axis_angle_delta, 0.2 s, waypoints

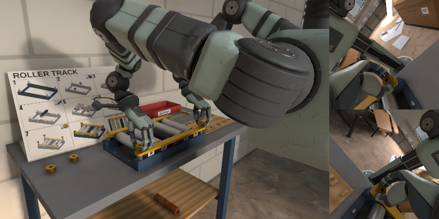R 417 -161 77, -1 0 -100, -100 0 1, 19, tips 14 25 103, 20 55 105, 5 57 105, -8 34 53. L 420 140 76, -1 -1 -100, 99 14 -1, 19, tips 13 -23 104, 20 -55 104, 5 -55 104, -8 -34 53. Base. Camera -49 521 375, 67 -69 -29, -71 -70 2

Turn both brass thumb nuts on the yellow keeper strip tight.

right position: -0.1 0.0 0.0; rotation: 0.00 0.00 -1.00 28.3; gripper: 0.3; thumb: 0.3 3.1 -1.5; index: -0.2 -1.7 -0.6; middle: -0.1 -1.8 -0.8; ring: 0.0 0.0 -0.2
left position: -0.1 -0.1 0.0; rotation: 0.01 0.00 -1.00 28.0; gripper: 0.4; thumb: 0.4 -3.4 -1.6; index: -0.2 1.8 -0.6; middle: 0.0 1.6 -0.6; ring: 0.0 0.0 -0.2
base: 0.0 0.0 0.0
